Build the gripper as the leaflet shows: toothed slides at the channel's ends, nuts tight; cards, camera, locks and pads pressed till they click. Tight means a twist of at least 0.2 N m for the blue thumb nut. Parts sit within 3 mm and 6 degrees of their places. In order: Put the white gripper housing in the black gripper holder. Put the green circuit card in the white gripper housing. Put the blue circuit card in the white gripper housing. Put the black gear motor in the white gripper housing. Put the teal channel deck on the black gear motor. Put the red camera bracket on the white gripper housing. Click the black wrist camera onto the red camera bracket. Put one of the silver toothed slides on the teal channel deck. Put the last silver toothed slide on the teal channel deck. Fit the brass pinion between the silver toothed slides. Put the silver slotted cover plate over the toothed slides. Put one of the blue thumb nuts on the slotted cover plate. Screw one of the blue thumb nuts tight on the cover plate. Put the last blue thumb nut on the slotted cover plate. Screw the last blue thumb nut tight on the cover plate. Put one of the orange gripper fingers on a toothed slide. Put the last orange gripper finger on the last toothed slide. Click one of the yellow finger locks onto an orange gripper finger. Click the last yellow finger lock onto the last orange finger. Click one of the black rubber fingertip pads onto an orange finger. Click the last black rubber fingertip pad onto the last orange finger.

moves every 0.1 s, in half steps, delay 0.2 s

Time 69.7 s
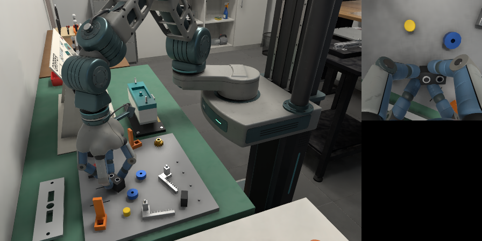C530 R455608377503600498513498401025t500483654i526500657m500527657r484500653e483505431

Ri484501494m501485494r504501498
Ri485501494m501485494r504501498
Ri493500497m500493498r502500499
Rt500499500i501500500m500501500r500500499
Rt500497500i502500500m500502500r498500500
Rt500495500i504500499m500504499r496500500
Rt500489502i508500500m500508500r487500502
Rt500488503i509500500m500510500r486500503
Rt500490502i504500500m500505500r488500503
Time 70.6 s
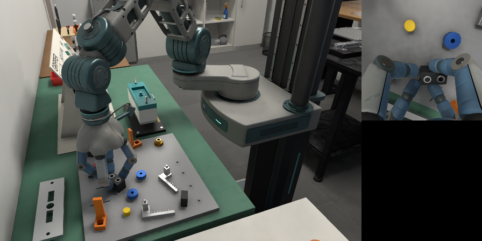C530 R455608377503600498513498401036t500477654i531500657m500532657r479500654e483505431

Rt500494501m500500501r492500502
R500496500t500496501m500498500
R500488500i499500500r497500501
R500478500m500499500
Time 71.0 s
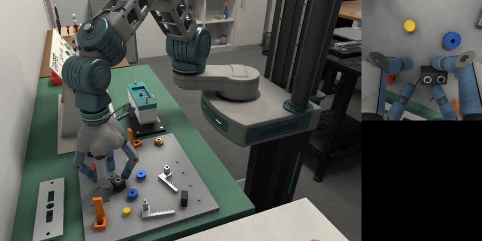C530 R455608377503600498513498401050t500466657i536500657m500536658r467500657e484505431

R500470500t500498500i501500500m500501500r497500500
R495464510501510502500r498500500
R486462526501528502500
R480474539503550501500
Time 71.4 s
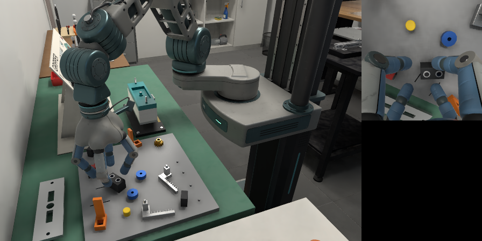C530 R455603378502600498510498401053t500464657i536500657m500536657r464500657e485503434

R477492544503566503500
R480512541503562503500
R484522533503544501500
R489520523503524501500
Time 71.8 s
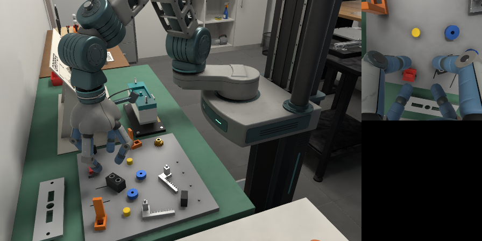C530 R450600386500600499470499405054t500464657i537500657m500536657r464500657e485500439

R493512511
R499502503500502500500
hold
hold
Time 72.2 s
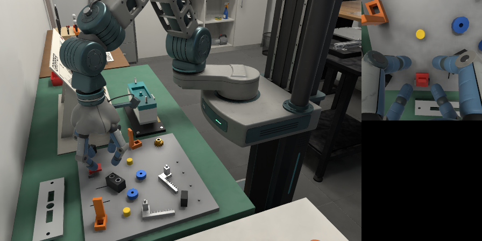C530 R449603389500600500460500408054t500464657i537500657m500536657r464500657e485500440

R502512499
R501524497500502500500
R501528497
R500524500t500505500i495500500m500494500r505500500
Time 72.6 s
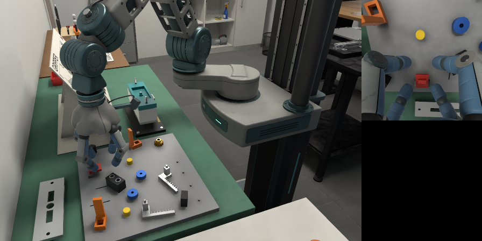C530 R449605389500600500459500409054t500464657i537500657m500536657r464500657e484501439

R501514502t500511500i489500500m500489500r511500500
R500506500t500501500i498500500m500498500r501500500
R500504500t500504499i493500498m500493498r507500498
R500504500t500506497i489500495m500488495r511500495
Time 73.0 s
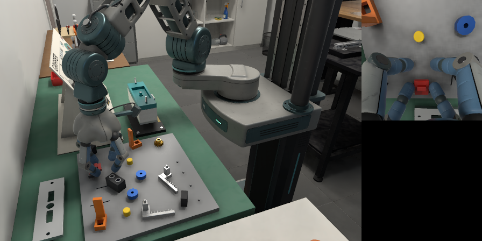C530 R449609389500600500459500409040t500471657i530500657m500530658r470500657e483502437

Rt500510496i485500494m500485494r515500494
hold
Rt500503499i495500498
Ri499500500
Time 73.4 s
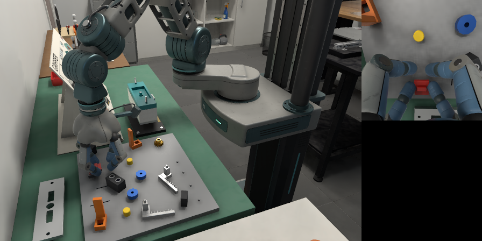C530 R449609389500600500459500409031t500477654i519500653m500528656r472500656e483502437

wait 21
R500496500
R500490500
R500480500
R500468500
R502456499
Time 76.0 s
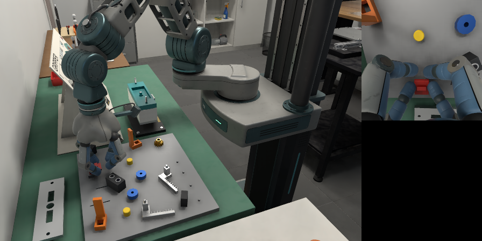C530 R449608389500600500459500409029t500479653i517500652m500527656r472500656e483502438

R504446505
R511434526
R520426552
R529420572
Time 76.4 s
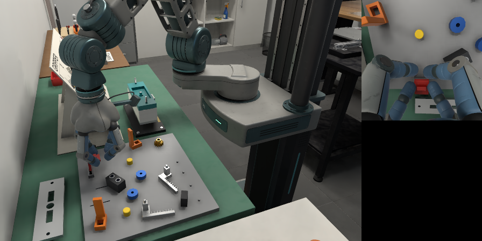C530 R449598390500600500459500409029t500479653i517500652m500527656r472500656e487497443

R535418583
R541424592
R543434599
R546450607
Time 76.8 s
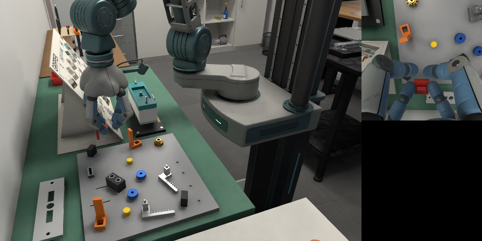C530 R456581405499600500459499409029t500479653i517500652m500527656r472500656e498491463

R548466613
R549482616
R552492618502502499500
R552500618
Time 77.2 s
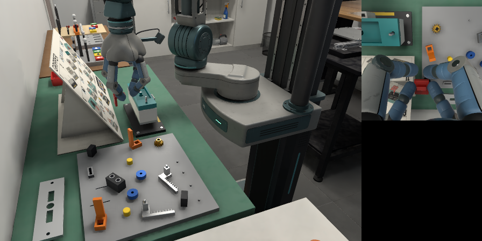C530 R466572427499600499459499409029t500479653i517500652m500527656r472500656e512489485

R550506618e573514593
R548518614
R546534607e572510566
R532554574e544498535
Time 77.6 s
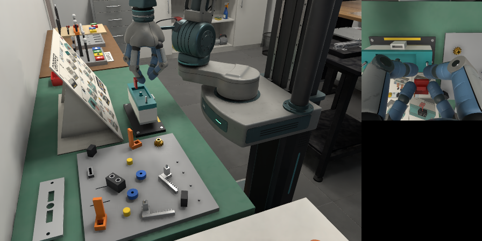C530 R476572452498600500458499409029t500479653i517500652m500527656r472500656e528493505

R518568540e511486507
R508562516e490488489
R501544504t500502500i497500499m500493498r507500498e487490488
R500522500i497500500r504500500e491494493
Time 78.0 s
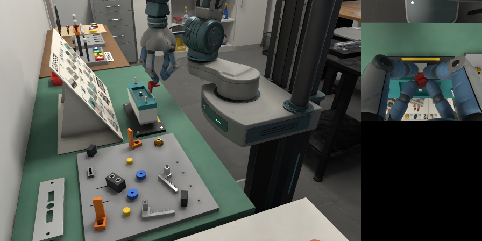C530 R482584465499600500458500409020t500479653i517500652m500518652r482500652e533491508

R500508500t500493503i509500505m500510505r490500505e497498499
Rt500497502i504500503m500504503r495500503e501500502
Rt500495503i507500504m500507504r493500504
Rt500502500i497500500m500497500r503500500
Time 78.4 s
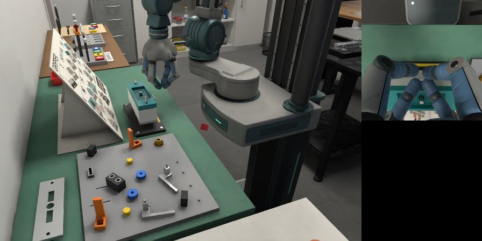C530 R482588465499600500458500409023t500476655i519500654m500518654r481500654e532491507

Rt500506498i491500497m500491497r509500497
Rt500500501i504500502m500505502r496500502
hold
hold
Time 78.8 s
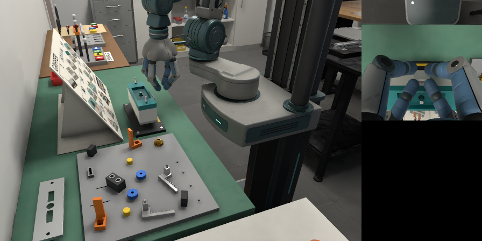C530 R482588465499600500458500409020t500478656i518500655m500517655r482500654e532491507

R495480485t500490500i513500501m500513501r487500501
R489460463t500478500i522500500m500522500r478500500
R479452433t500480500i521500500m500521500r479500500
R471456411m500514500
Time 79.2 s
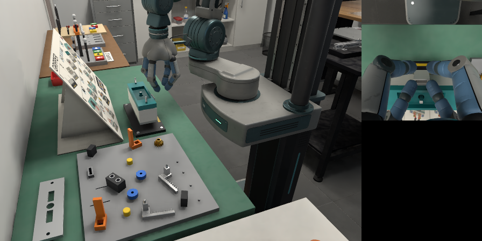C530 R482586463499600500458500409040t500470657i529500658m500529657r471500657e531491507

R466468395
R466484389
R465496387
R465502387
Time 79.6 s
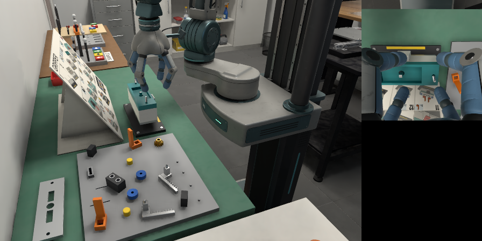C530 R476578448499600500458500409073t500454657i546500658m500546657r454500657e521490499

R465508387498498501500
R464516390e442516408
R464524390
R466528395498500501500
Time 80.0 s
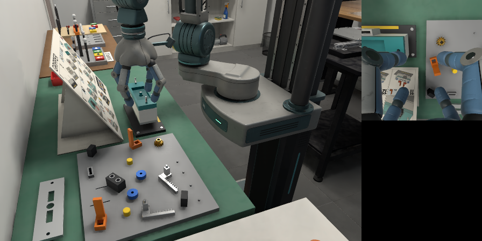C530 R468578421500600501458501409074t500453657i547500658m500547657r453500657e504490475

R471530404
R475530422
R481520445
R487514462
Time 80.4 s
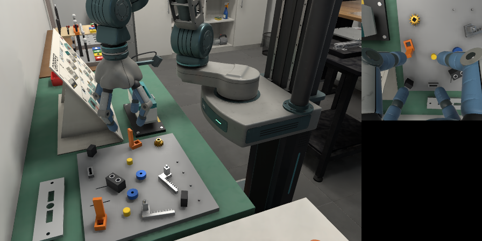C530 R462583402501600501459501409074t500453657i547500658m500547657r453500657e496494460

R493508481
R498502494
hold
hold
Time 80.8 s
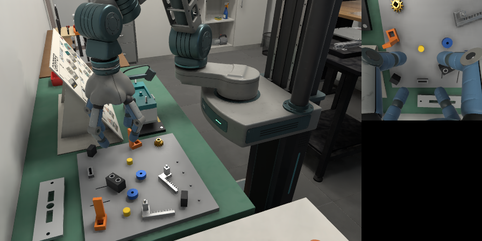C530 R459587393500600500459500409074t500453657i547500658m500547657r453500657e492497452

hold
R507494525t500488500i512500500m500512500r488500500
R515488550t500487500m500513500
R523482577i510500500r490500500
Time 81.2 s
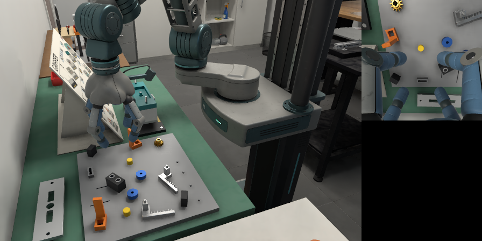C530 R459587395500600500459500409079t500451657i549500658m500549657r451500657e493496454

R527478594
R529476602
R529476602
R527480590
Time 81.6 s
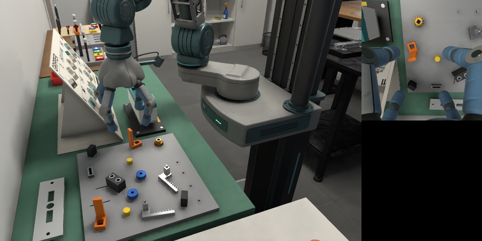C530 R465582413499600499459499409099t500441657i559500658m500559657r441500657e501491470

R523482577
R515486556
R511492538
R505496520
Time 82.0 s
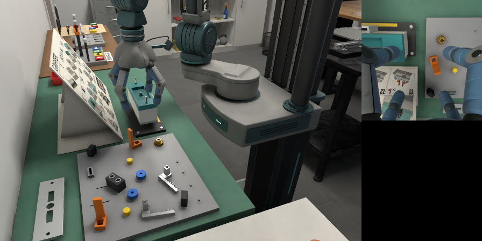C530 R469578429499600499459499409100t500441657i559500658m500559657r441500657e510489485

R502498506
hold
hold
R500494475t500488500i512500500m500512500r488500500
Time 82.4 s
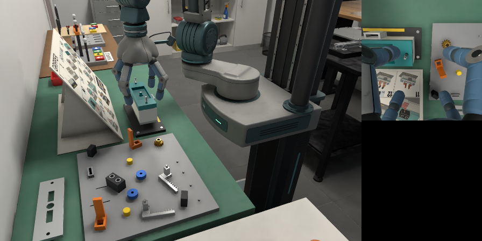C530 R470578432500600500459500409100t500441657i559500658m500559657r441500657e511489487

R499486449t500476500i524500500m500524500r476500500
R499480420t500476501i528500500m500528500r472500500
R500474403t500482499i520500499
R501472394t500492499
